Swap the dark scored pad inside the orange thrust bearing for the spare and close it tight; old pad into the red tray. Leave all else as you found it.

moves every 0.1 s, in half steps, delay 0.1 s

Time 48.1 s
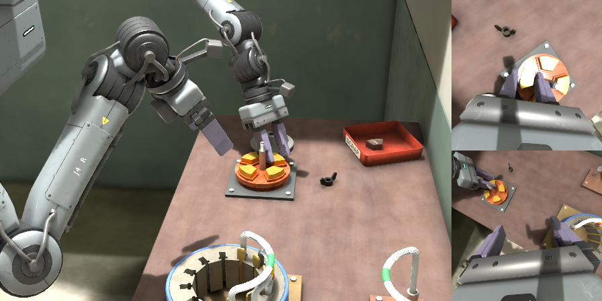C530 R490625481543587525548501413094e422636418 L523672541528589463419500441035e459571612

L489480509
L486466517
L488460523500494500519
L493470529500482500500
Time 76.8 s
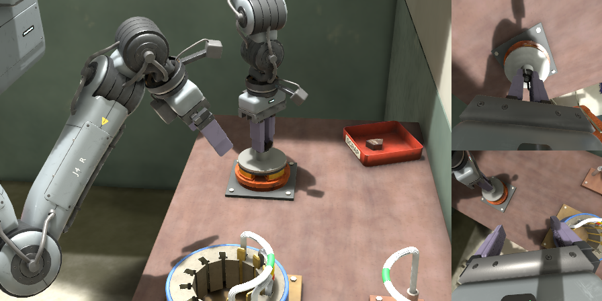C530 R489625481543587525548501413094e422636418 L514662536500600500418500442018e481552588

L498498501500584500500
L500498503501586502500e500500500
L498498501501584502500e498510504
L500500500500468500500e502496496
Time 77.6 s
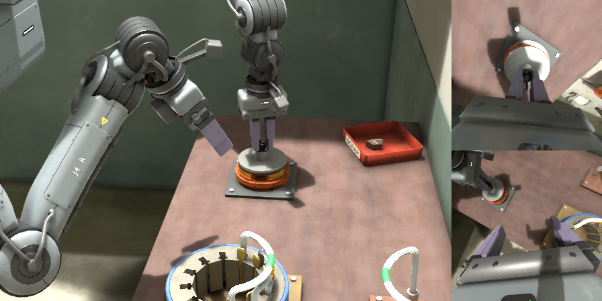C530 R489625481543587525548501413094e422636418 L514662536500600500402500481018e481551588

L500500500500508500500e498508504
L500500500500522500500e496514508
L500500500500530500500
L500500500500528500500
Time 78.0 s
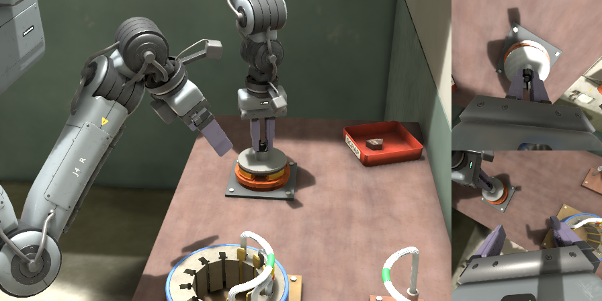C530 R489625481543587525548501413094e422636418 L514662536500600500400500492018e481553589

L500500500500518500500
hold
hold
L500500500500510500500
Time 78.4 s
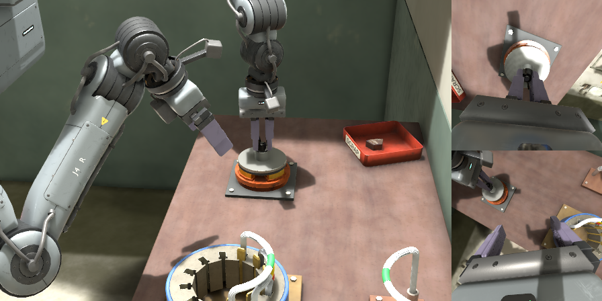C530 R489625481543587525549501413094e422636418 L514662536500600500400500501018e481553589

L500500500500518500500e498506504
L500500500500520500500
L500500500500520500500e498508504
L500500500500518500500
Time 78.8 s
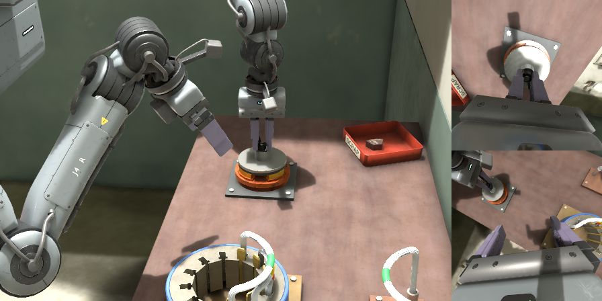C530 R489625481543587525548501413094e422636418 L514662536500600500400500509018e481554589

hold
hold
L500500500500508500540
L500500500500508500540
L500500500500508500540
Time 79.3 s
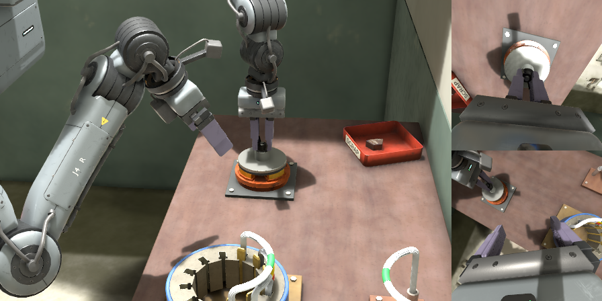C530 R489625481543587525548501413094e422636418 L514662536500600500401500513018e480554589

L500500500500506500540
L500500500500504500534
hold
hold
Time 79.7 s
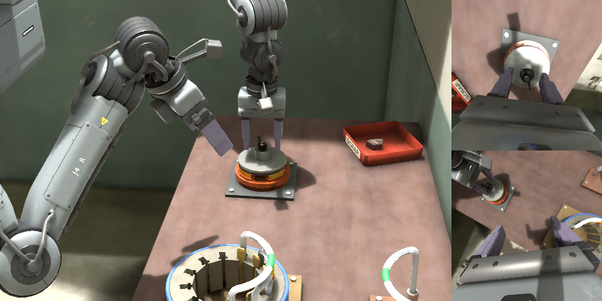C530 R489625481543587525548501413094e422636418 L514662536500600500401500516068e481554589

hold
L500498500
L500490500
L500476500
L500458500499500498500
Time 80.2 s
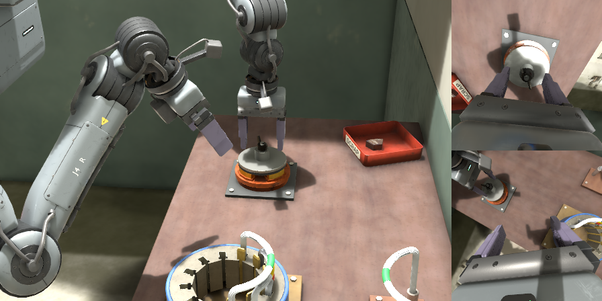C530 R489625481543587525548501413094e422636418 L514661536500600500401500516068e480553590

L497444500498500494526
L496442501499500483500
L493450501498500473500
L488458502497500468500
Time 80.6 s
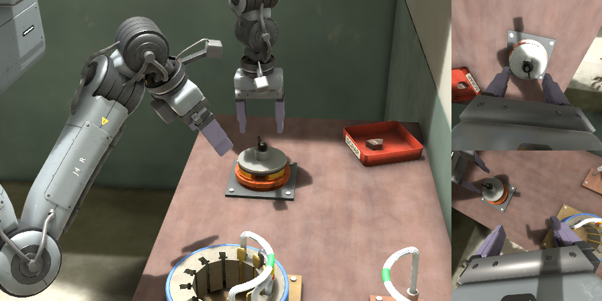C530 R490625481543587525549501413094e422636418 L514649536510599499402510516073e475548597

L488462502498500466500
L490462500498500466500
L492464499498500466500
L494472499498500473500
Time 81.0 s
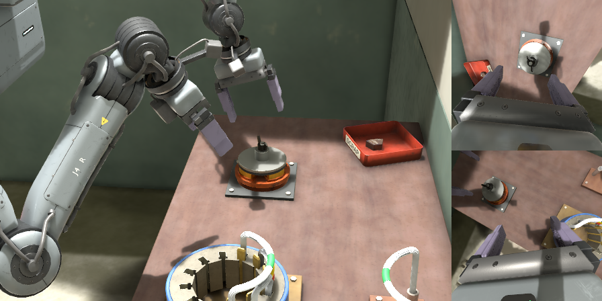C530 R489625481543587525549501413094e422636418 L511640537536593497408536516094e467547605

L494482499499500483500
L497490500
L500496500499500498500
L500500500
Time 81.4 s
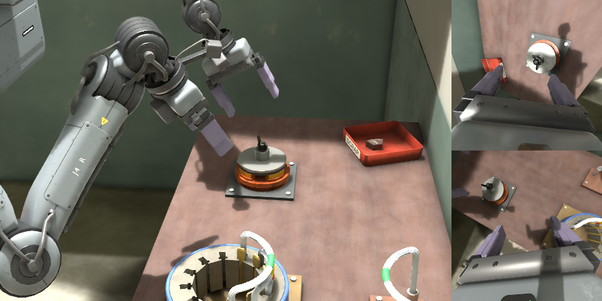C530 R489625481543587525548501413094e422636418 L510636537546589496413546515094e465547607

hold
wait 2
L501502502
hold
hold
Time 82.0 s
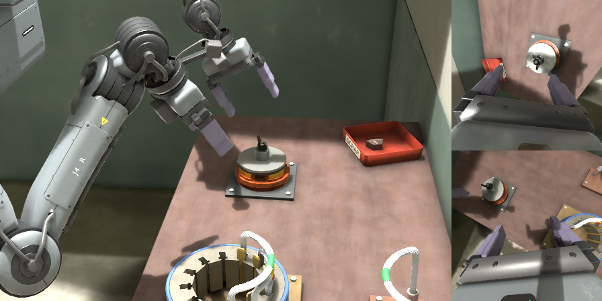C530 R489625481543587525548501413094e422636418 L510637537546589496413546515094e465547607

hold
hold
hold
hold
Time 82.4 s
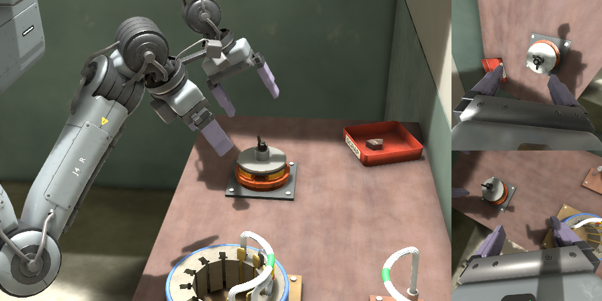C530 R489625481543587525548501413094e422636418 L510637537546589496413546515094e465547607

hold
hold
hold
hold
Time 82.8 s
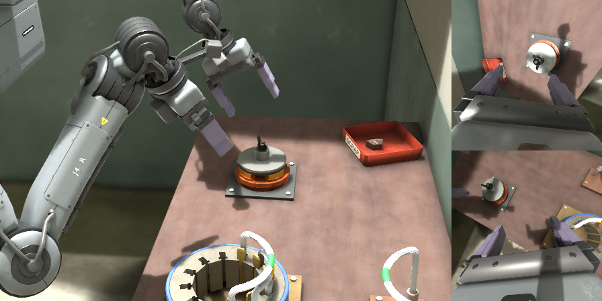C530 R489625481543587525548501413094e422636418 L510637537546589496413546515094e465547607

done
